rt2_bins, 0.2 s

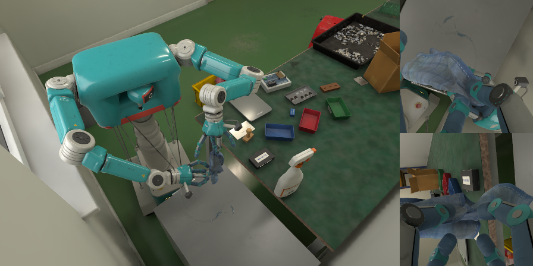R 525 143 840, 9 93 -35, -73 -18 -66, 34, tips 0 -23 123, 23 0 123, 0 24 123, -23 0 123. L 522 187 970, 38 -15 -91, 92 2 38, 0, tips 0 9 125, 75 0 122, 0 -3 126, -75 0 122. Camera 1002 -49 1756, -58 22 -79, 41 91 -5

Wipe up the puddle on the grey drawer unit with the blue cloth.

0 130 130 126 126 129 135 207 128 130 128 126 128 128 128 126 128 130 128 128 128 128 128 128 128 128 255 128 128 128 128 128 128 128 128 128 128 128 128
